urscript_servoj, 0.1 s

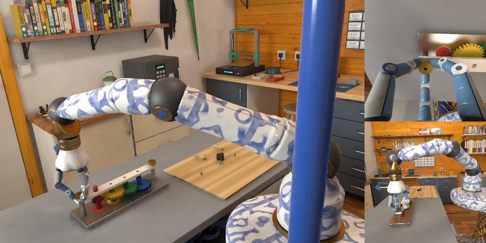R joints -59 60 -31 51 28 75 136, 473 451 91, 0 1 -100, -20 -98 0, 22, tips 0 -18 146, 16 10 146, -17 10 147. Torso joints 506. Base. Camera -392 524 573, 85 -41 -33, -46 -89 -7
servoj([-1.0269, 1.0523, -0.5394, 0.8842, 0.4947, 1.3154, 2.3734])
rq_move(215)
set_thumb([0.000, -0.018, 0.146])
set_index([0.016, 0.010, 0.146])
set_middle([-0.017, 0.010, 0.147])
set_torso([0.506])
set_base([0.000, 0.000, 0.0000])

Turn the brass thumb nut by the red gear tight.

servoj([-1.0292, 1.0527, -0.5476, 0.8828, 0.5013, 1.3178, 2.4492])
rq_move(213)
set_thumb([0.000, -0.019, 0.146])
set_index([0.017, 0.010, 0.146])
set_middle([-0.018, 0.010, 0.147])
